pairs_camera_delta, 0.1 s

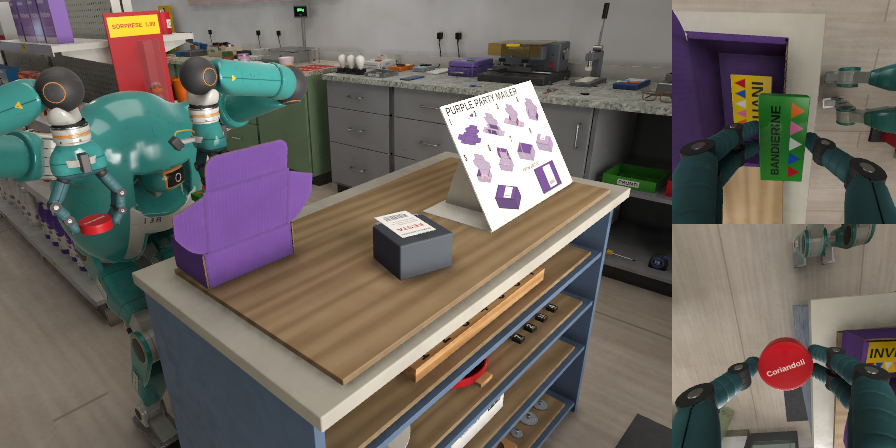R -444 -7 936, 4 91 40, 75 -30 60, 51, tips 0 -34 145, 12 34 146, -12 35 147. L -255 -73 1087, 5 91 40, -67 -27 69, 44, tips 0 29 145, 12 -32 146, -12 -31 147. Base. Camera 513, -5 -91 -41

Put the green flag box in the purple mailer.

R: position x=+0 y=+0 z=+0 grip=-14 thumb thumb_x=+0 thumb_y=+11 thumb_z=-2 index index_x=+0 index_y=-7 index_z=-1 middle middle_x=+0 middle_y=-10 middle_z=-1 | L: position x=+1 y=+0 z=+0 grip=-14 thumb thumb_x=+0 thumb_y=-11 thumb_z=-3 index index_x=+0 index_y=+6 index_z=-1 middle middle_x=+0 middle_y=+12 middle_z=-2 | base forward=-5 left=-13 turn_left=+0.2
